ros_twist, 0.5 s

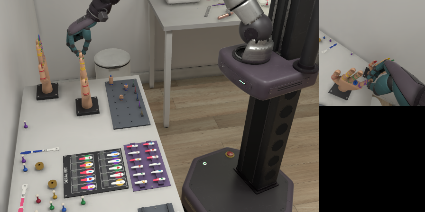R 626 -254 985, 2 -3 -100, 95 -31 3, 5, tips 15 37 124, 24 56 126, 5 58 126, -10 41 57, -22 42 51. Base. Camera 922 966 1629, -37 -72 -58, -90 44 1

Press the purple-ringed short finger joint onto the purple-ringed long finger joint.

twist: {linear: {x: 0.000, y: -0.003, z: 0.008}, angular: {x: 0.00, y: 0.00, z: 0.00}}
gripper: {position: 0.000}
thumb: {thumb_x: 0.000, thumb_y: 0.000, thumb_z: 0.000}
index: {index_x: 0.000, index_y: 0.000, index_z: 0.000}
middle: {middle_x: 0.000, middle_y: 0.000, middle_z: 0.000}
ring: {ring_x: 0.000, ring_y: 0.000, ring_z: 0.000}
little: {little_x: 0.000, little_y: 0.000, little_z: 0.000}
cmd_vel: {linear: {x: 0.000, y: 0.000}, angular: {z: 0.000}}
